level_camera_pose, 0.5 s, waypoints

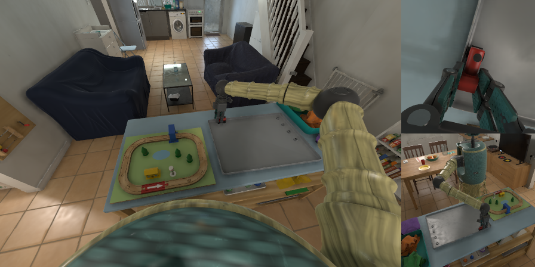R 127 617 715, -1 100 0, 16 0 -99, 27. Base. Camera 663, 0 74 68, 100 0 0
R532654429499600500516500401027 B500500500

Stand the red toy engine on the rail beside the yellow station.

R528641424499600500516500401017
